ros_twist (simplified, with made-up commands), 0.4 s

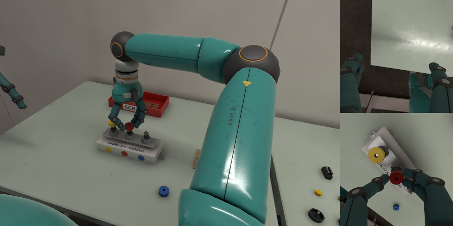R 507 -28 106, 0 1 -100, 73 -68 -1, 25, tips 0 -23 146, 12 20 146, -12 19 145. L 430 318 181, 0 0 -100, 0 -100 0, 126, tips 0 75 145, 12 -74 147, -12 -74 147. Base. Camera 27 -204 482, 83 9 -55, 15 -99 6

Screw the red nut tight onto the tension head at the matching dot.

right_twist: {linear: {x: 0.000, y: -0.001, z: -0.001}, angular: {x: 0.01, y: -0.02, z: 2.25}}
right_gripper: {position: 0.026}
right_thumb: {thumb_x: 0.000, thumb_y: 0.000, thumb_z: 0.000}
right_index: {index_x: 0.000, index_y: 0.000, index_z: 0.000}
right_middle: {middle_x: 0.000, middle_y: 0.005, middle_z: 0.003}
left_twist: {linear: {x: 0.000, y: 0.000, z: 0.000}, angular: {x: 0.00, y: 0.00, z: 0.00}}
left_gripper: {position: 0.126}
left_thumb: {thumb_x: 0.000, thumb_y: 0.000, thumb_z: 0.000}
left_index: {index_x: 0.000, index_y: 0.000, index_z: 0.000}
left_middle: {middle_x: 0.000, middle_y: 0.000, middle_z: 0.000}
cmd_vel: {linear: {x: 0.000, y: 0.000}, angular: {z: 0.000}}
